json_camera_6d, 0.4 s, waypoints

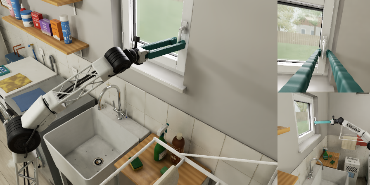R 209 -268 1289, 74 -31 60, 67 44 -60, 31. Camera 1300, 0 -81 -59
{"arm": {"position": [0.209, -0.268, 1.289], "rotation": [0.074, -0.846, -0.528, 0.667, 0.436, -0.604], "gripper": 0.031}}

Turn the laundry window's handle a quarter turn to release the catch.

{"arm": {"position": [0.218, -0.272, 1.296], "rotation": [0.067, -0.845, -0.530, 0.670, 0.432, -0.604], "gripper": 0.031}}
